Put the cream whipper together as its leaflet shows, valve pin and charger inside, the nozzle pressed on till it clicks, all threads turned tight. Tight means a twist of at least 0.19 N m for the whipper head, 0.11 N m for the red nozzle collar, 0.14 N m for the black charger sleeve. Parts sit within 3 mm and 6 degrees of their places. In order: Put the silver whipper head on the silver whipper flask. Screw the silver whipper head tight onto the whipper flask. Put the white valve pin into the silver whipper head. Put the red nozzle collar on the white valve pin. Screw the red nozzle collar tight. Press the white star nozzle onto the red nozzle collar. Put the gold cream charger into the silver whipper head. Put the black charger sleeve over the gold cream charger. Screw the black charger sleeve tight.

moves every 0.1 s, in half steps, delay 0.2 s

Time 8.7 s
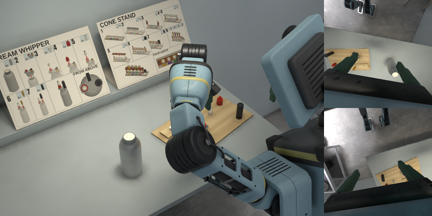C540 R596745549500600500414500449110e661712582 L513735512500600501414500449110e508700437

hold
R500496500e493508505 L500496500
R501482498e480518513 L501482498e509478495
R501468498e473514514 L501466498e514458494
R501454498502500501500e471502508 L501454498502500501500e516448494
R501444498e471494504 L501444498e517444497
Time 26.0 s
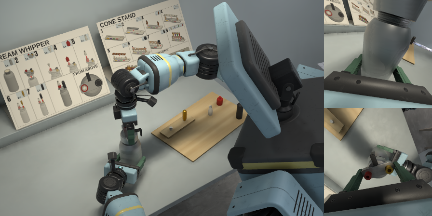C540 R461770528500600500523500403086e529719563 L461800530530524592595500469077e490782417

R500502500500612500500
R500502500501616498500
R500502500499618497500
R500502500498618499500
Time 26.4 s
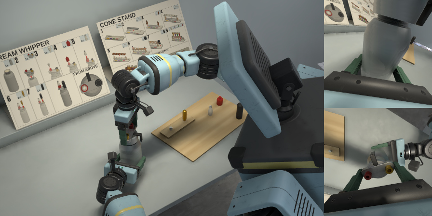C540 R461771528500600500458500409086e529719563 L461800530530524592595500469077e490781417

R498502499498620499500
R498502499498618499500
R498502499498618499500
R498502499498618499500e499492497
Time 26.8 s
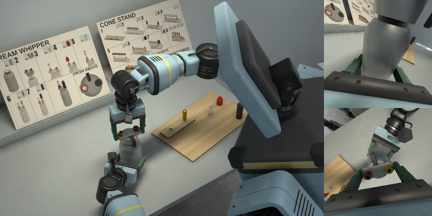C540 R461771528500600501401500485086e529719562 L461800530530524592595500469077e490781417

R498502499498618499500
R498502499498618499500
R498502499497618501500
R498502499497616501500
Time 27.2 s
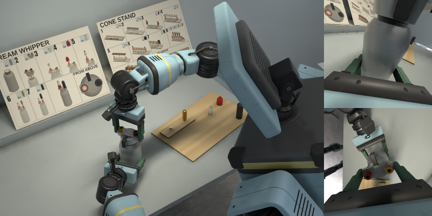C540 R461771528500600501418500558086e529717562 L461800530530524592595500469077e490781417

R497502501496618500500
R497502501496620500500e500490500
R497502501497620501500
R498502499497618501500
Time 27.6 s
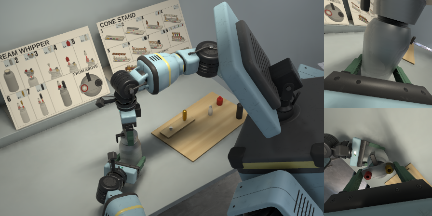C540 R461771528501600501491499600086e529716562 L461800530530524592595500469077e490781417

R497502501496618503500
R497502501496620503500
R497502501496618503500
R497502501496618503500
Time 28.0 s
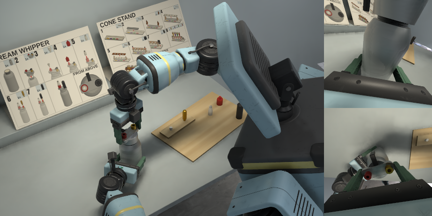C540 R461771528501600501571499570086e529714561 L461800530530524592595500469077e490781417

R497502501496620503500
R497502501498620504500
R499502502498618504500
R499502502498610504500
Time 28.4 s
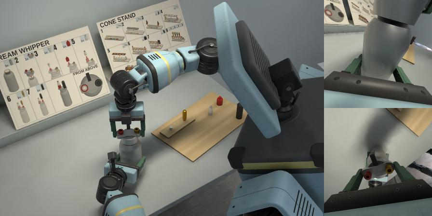C540 R461771528501600500600499490086e529713561 L461800530530524592595500469077e490781417

R499502502501570503500e504490502
R497502501501526503500
hold
hold
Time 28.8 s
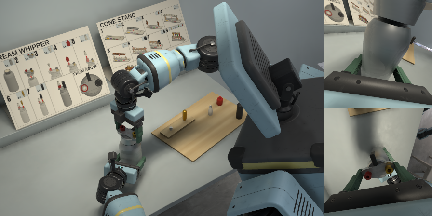C540 R461771528501600500574499433086e529711561 L461800530530524592595500469077e490782417

R500500500500500500500
hold
hold
hold
R500498500
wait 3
R500498500500500500515
R500500500
hold
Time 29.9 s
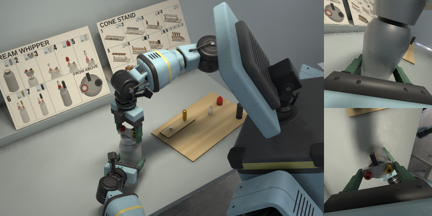C540 R461771528501600500574499432086e530711561 L461800530530524592595500469077e490782417

hold
hold
R500502500501468503500
R499502502501422503500
R499502502502394501500
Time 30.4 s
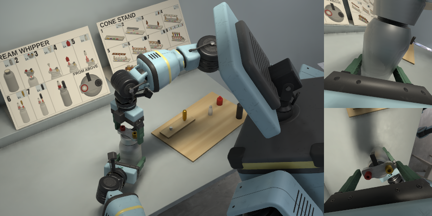C540 R461771528501600500574499432101e530711561 L461800530530524592595500469077e490781417

R498502499502386501500
R499502497502384501500
R500500500500384500500
R500500500500384500500
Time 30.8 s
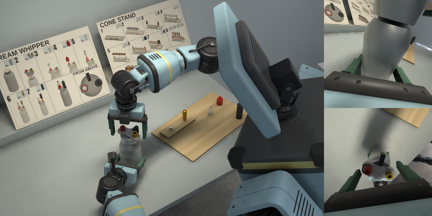C540 R461771528500600500600500494101e529713562 L461800530530524592595500469077e490782417

R500500500500384500500
R501500498502384501500
R500500500501386503500
R499500497499384502500
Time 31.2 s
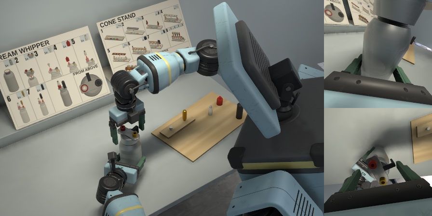C540 R461772528500600499570500572101e529715562 L461800530530524592595500469077e490782417

R500500500500384500500
R501500498502384501500e497498496
R501500498502382501500
R501500498502386501500
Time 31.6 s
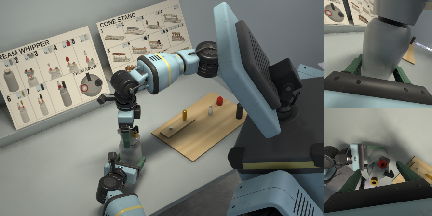C540 R461772528500600499492501600101e529717562 L461800530530524592595500469077e490782417

R502502501500416500500
R500498500500450500460
R499500502500478500460
R500500500500492500460
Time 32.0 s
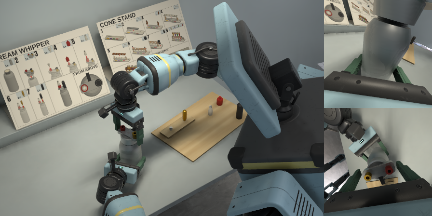C540 R461772527501600500424500565101e529718562 L461800530530524592595500469077e490782417

R499500502500500500460
R499500502500508500490
R499500502500550500490
R499500502500596500490
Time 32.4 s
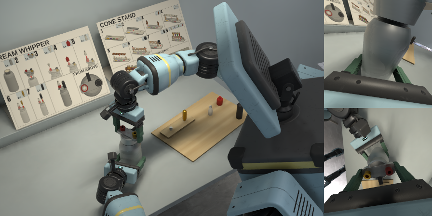C540 R461771527501600500418501557085e529718562 L461800530530524592595500469077e490782417

R499500502498618499500
R499500502498620499500
R500500500498620499500
R500500500498618499500
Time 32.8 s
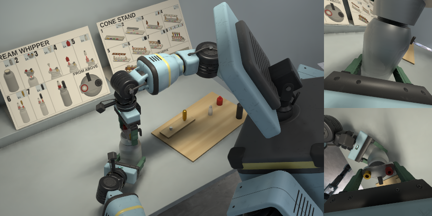C540 R461771528500600500463500593085e529717562 L461800530530524592595500469077e490781417

R500500500498616499500e503486499
R500500500497616501500
R500500500497614501500
R498500499497616501500
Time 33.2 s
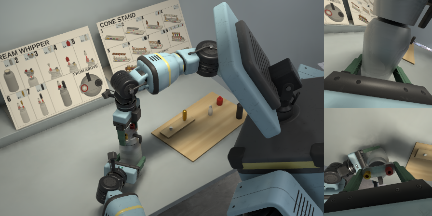C540 R461772528500600500547500588085e529715562 L461800530530524592595500469077e490781417

R498500499497616501500
R500500500497616501500
R500500500496616503500
R498500499496614503500
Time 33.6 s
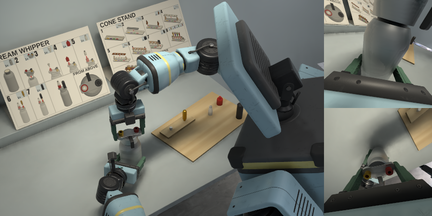C540 R461772528501600501597499523085e529714561 L461800530530524592595500469077e490781417

R497500501498596504500
R497500501499566502500
R497500501499536502516
hold
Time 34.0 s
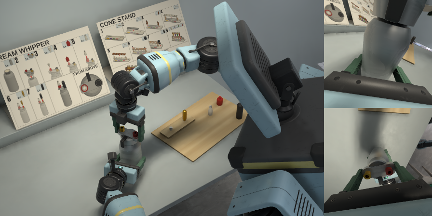C540 R461772528501600500584500446085e529712561 L461800530530524592595500469077e490781417

hold
hold
hold
hold
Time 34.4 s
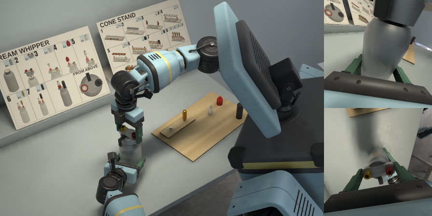C540 R461772528501600500574500433085e529712561 L461800530530524592595500469077e490781417

hold
hold
R500500500500474500500
R500500500500430500500
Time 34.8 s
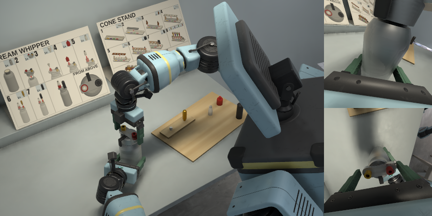C540 R461772528500600500574500433101e530712562 L461800530530524592595500469077e490781417

R500500500502396501500
R500500500501386503500
R500500500500386500500
R500500500500384500500
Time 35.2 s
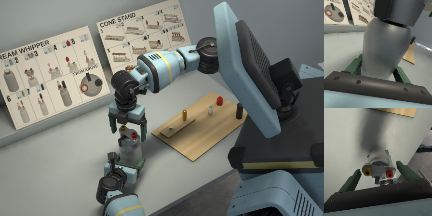C540 R461772528500600500598500482101e530714562 L461800530530524592595500469077e490781417

R499502497502384501500e500504500
R498500499502386501500
R499498497502384501500
R500498500500384500500
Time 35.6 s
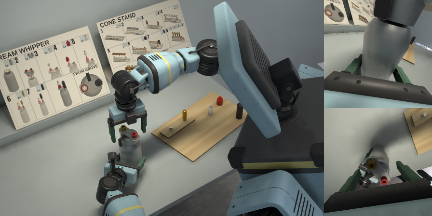C540 R461772528500600500585500553101e529715562 L461800530530524592595500469077e490782417

R502502501500384500500
R500502500500384500500
R501500498501384503500
R501500498501384503500
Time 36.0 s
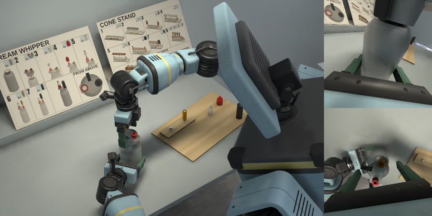C540 R461772528500600499515500599101e529717562 L461800530530524592595500469077e490782417

R502500501502386501500
R500500500500412500500
R500500500500444500460
R500500500500474500460
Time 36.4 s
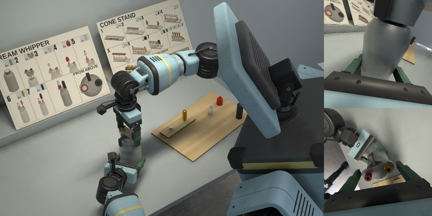C540 R461772528500600500436500576101e529718563 L461800530530524592595500469077e490782417

R500500500500492500460
R500500500500500500460
R500500500500508500490e499490497
R500500500500546500490
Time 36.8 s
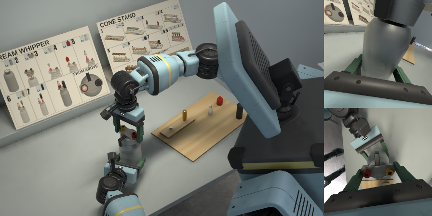C540 R461772527500600500418500557086e529719563 L461800530530524592595500469077e490782417

R497500501500592500490
R497500501498616499500
R497500501498620499500
R499500502498620499500
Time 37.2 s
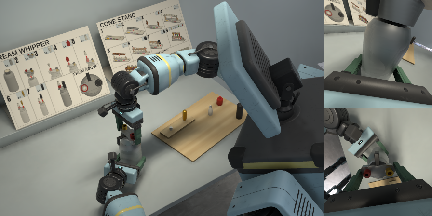C540 R461772527500600500442500581086e529717562 L461800530530524592595500469077e490781417

R499500502498616499500
R499500502497616501500
R500500500497616501500
R498500499497616501500
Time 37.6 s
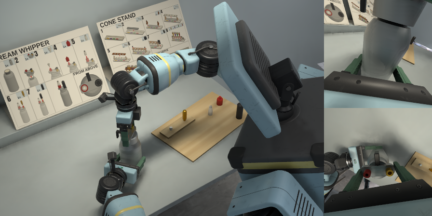C540 R461772528500600500524500597086e529716562 L461800530530524592595500469077e490781417

R498500499497616501500e504490502
R498500499497616501500
R499500502496616503500
R499500502496616503500
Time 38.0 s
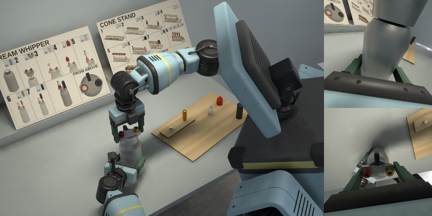C540 R461772528501600501589499545086e529715562 L461800530530524592595500469077e490781417

R499500502498614504500
R498500499499600502500
R497500501499568502500
R499500502499538502500
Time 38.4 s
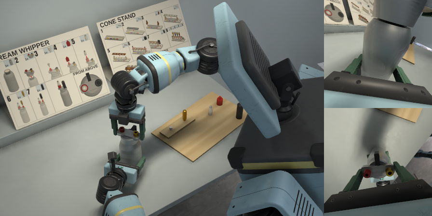C540 R461772528501600500593499462086e529713562 L461800530530524592595500469077e490781417

R499500502501516503500
hold
hold
R499500502501500503515
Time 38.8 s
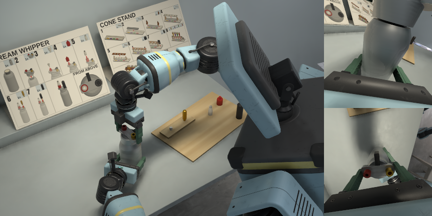C540 R461772528501600500574500433086e529712562 L461800530530524592595500469077e490782417

hold
hold
hold
R500500500500494500500
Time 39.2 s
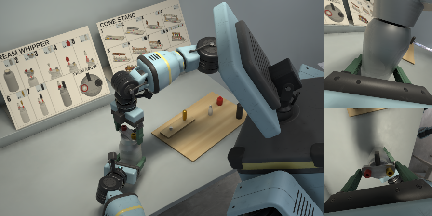C540 R461772528500600500574500433100e529712562 L461800530530524592595500469077e490782417

R500500500500458500500e502498501
R499500497500414500500
R498500499500390500500
R498500499500384500500
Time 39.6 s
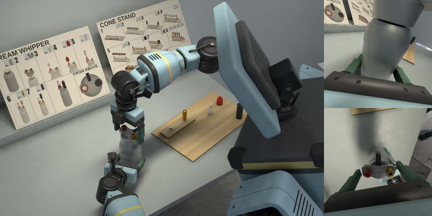C540 R461772528500600500582500443101e530712562 L461800530530524592595500469077e490782417

R500500500502384501500
R500500500501382503500
R500500500500384500500
R500500500500384500500
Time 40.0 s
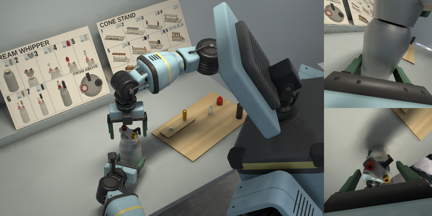C540 R461772528500600500598500522101e529714562 L461800530530524592595500469077e490782417

R501500498502384501500
R501500498502384501500
R501500498500384500500e497500496
R500500500500386500500
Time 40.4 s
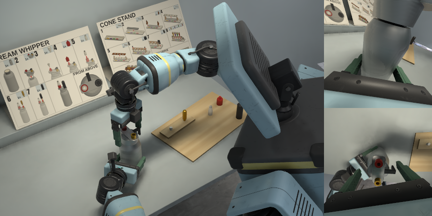C540 R461772528500600500538500593101e529717562 L461800530530524592595500469077e490782417

R500500500501384503500
R500502500501382503500
R500500500500392500500
R500498500500424500500
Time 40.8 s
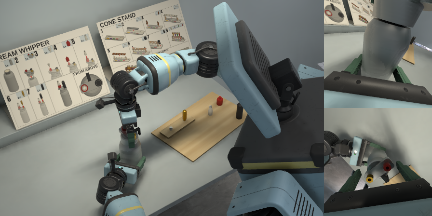C540 R461772527500600500465500594101e529717562 L461800530530524592595500469077e490782417

R500500500500458500460
R502500501500484500460
R500500500500496500460
R500500500500500500490
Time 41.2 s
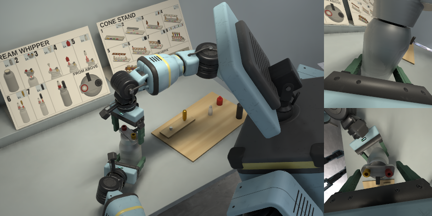C540 R461772528500600500418501558088e529718562 L461800530530524592595500469077e490782417

R500500500500520500490
R500500500500566500490
R500500500500604500500
R500500500498618499500
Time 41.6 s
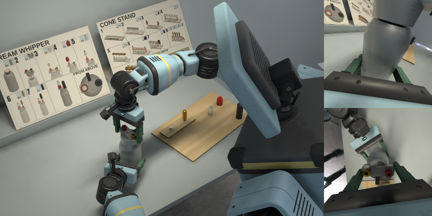C540 R461772528500600500421501561085e529718562 L461800530530523592595500469077e490782417

R498500499498618499500
R498500499498618499500e503488499
R498500499498616499500
R498500499498618499500
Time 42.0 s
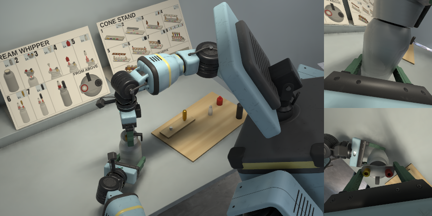C540 R461772528500600500491500600085e529717562 L461800530530524592595500469077e490782417

R498500499497616501500
R498500499497616501500
R498500499497614501500
R498500499497616501500
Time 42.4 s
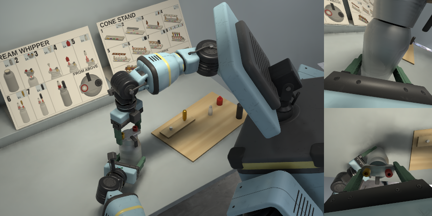C540 R461772528500600501570499572085e529715562 L461800530530524592595500469077e490782417

R498500499496618503500
R498500499496616503500
R497500501498612504500e502488501
R497500501499588502500
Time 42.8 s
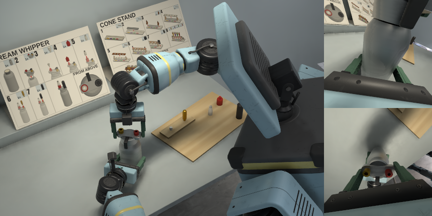C540 R461772528501600501600499494085e529714562 L461800530530524592595500469077e490782417

R497500501499556502516
R496500503499528502500
hold
hold
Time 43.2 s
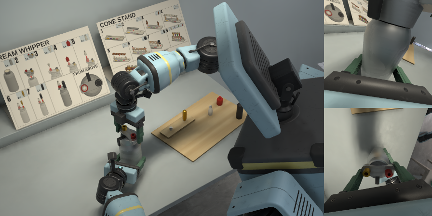C540 R461772528500600500577500436091e529712562 L461800530530524592595500469077e490782417

R500500500500496500500
R500500500500462500500
R500500500502416501500
R500500500502392501500
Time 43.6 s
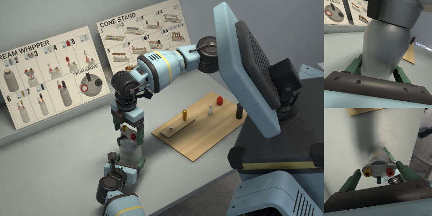C540 R461772528500600500575500434101e530712562 L461800530530524592595500469077e490782417

R499500497500384500500
R498500499500384500500
R500500500502386501500
R500500500502386501500
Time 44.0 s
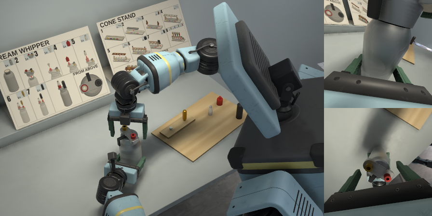C540 R461772528500600500600500499101e529714562 L461800530530524592595500469077e490782417

R500500500500386500500e500502500
R501500498500384500500
R500500500501384503500
R500500500501384503500
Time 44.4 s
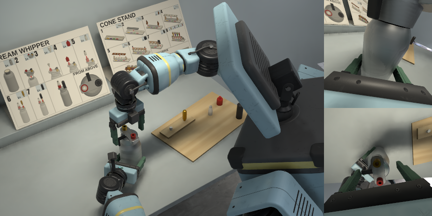C540 R461772528500600500559500581101e529716562 L461800530530524592595500469077e490782417

R501500498500384500500
R501500498500384500500
R500500500502382501500
R500500500502392501500
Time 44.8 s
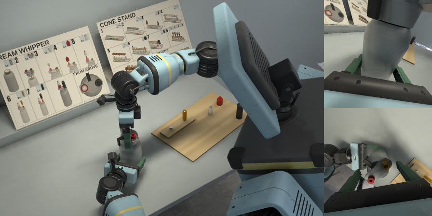C540 R461772528500600499487501599101e529717563 L461800530530523592595500469077e490782417

R501500498500422500500
R500500500500456500460
R499500502500482500460
R500500500500494500460
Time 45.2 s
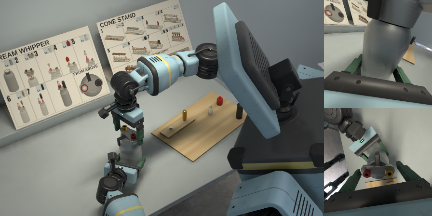C540 R461772527501600500421501561101e529719562 L461800530530524592595500469077e490782417

R499500502500500500460
R499500502500502500490
R499500502500502500490
R499502502502516501490
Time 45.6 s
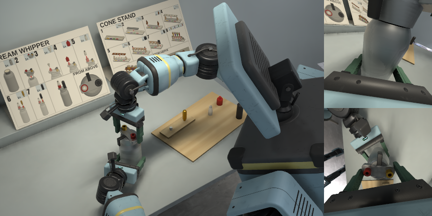C540 R461772527501600500418501557085e529719562 L461800530530524592595500469077e490782417

R499502502500560500500
R499502502500600500500e499488497
R499502502500620500500
R499502502498622499500
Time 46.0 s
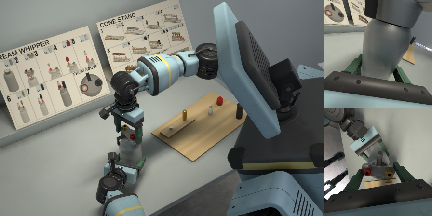C540 R461772527500600500430501571085e529719562 L461800530530524592595500469077e490782417

R499502502498618499500
R499502502498616499500
R500502500498616499500
R500500500498614499500
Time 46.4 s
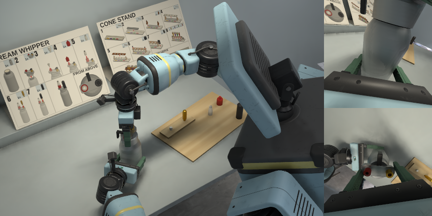C540 R461772528500600500510500599085e529717562 L461800530530524592595500469077e490781417

R500500500497616501500
R500500500497614501500
R500500500497616501500
R500500500497616501500e504488502
